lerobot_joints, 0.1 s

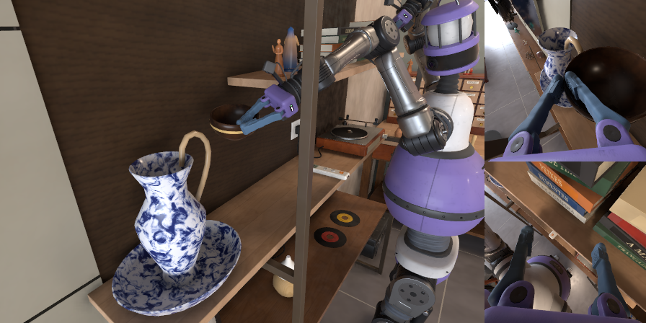R joints 143 26 -66 97 -60 89 66, 286 -11 1525, 47 50 -73, 50 -83 -24, 100. L joints 150 0 103 101 90 26 -56, 354 749 1382, 46 76 -46, 89 -41 20, 3. Torso joints 327. Camera -47 1244 1573, 59 -70 -40, -78 -63 -4
{"right_j1.pos": 143.3, "right_j2.pos": 25.8, "right_j3.pos": -66.5, "right_j4.pos": 97.2, "right_j5.pos": -60.5, "right_j6.pos": 88.6, "right_j7.pos": 66.1, "right_grip.pos": 100, "left_j1.pos": 150.0, "left_j2.pos": 0.1, "left_j3.pos": 102.7, "left_j4.pos": 100.8, "left_j5.pos": 90.0, "left_j6.pos": 26.1, "left_j7.pos": -55.8, "left_grip.pos": 3, "t1.pos": 327.4}

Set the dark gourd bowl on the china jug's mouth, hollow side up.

{"right_j1.pos": 143.3, "right_j2.pos": 25.7, "right_j3.pos": -66.5, "right_j4.pos": 97.2, "right_j5.pos": -60.5, "right_j6.pos": 88.6, "right_j7.pos": 66.1, "right_grip.pos": 100, "left_j1.pos": 145.6, "left_j2.pos": 1.7, "left_j3.pos": 97.9, "left_j4.pos": 89.5, "left_j5.pos": 77.4, "left_j6.pos": 32.5, "left_j7.pos": -39.0, "left_grip.pos": 0, "t1.pos": 327.5}
